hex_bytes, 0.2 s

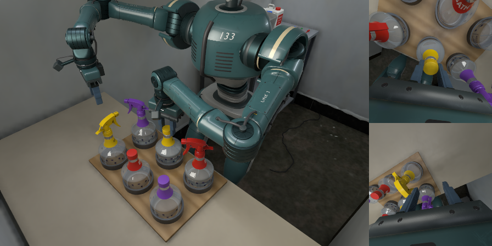R -319 497 726, 0 100 0, -51 0 86, 59. L -66 586 643, 0 100 1, -87 -1 49, 32. Base. Camera 748, -1 65 76, 100 1 0

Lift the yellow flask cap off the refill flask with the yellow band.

80080080080080080075A80B8027FE808802296FFD800800800
